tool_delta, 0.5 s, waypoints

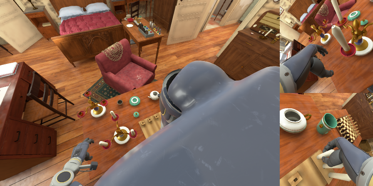R 255 785 345, -9 98 -18, 64 19 75, 12, tips 15 32 124, 24 58 125, 6 60 125, -10 40 59, -21 39 54. L -298 667 15, 0 100 0, 25 0 -97, 65, tips 15 -6 124, 24 -87 126, 6 -87 125, -10 -40 66, -22 -39 60. Base. Head -45 57. Camera 871, 0 84 54, 100 0 0

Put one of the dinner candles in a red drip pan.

R510483455495500494488t502514496i498492497m499494497r499502497l500501498 L500500500500500500501t500500500i500500500m500500500r500500499l500500500 B500500500
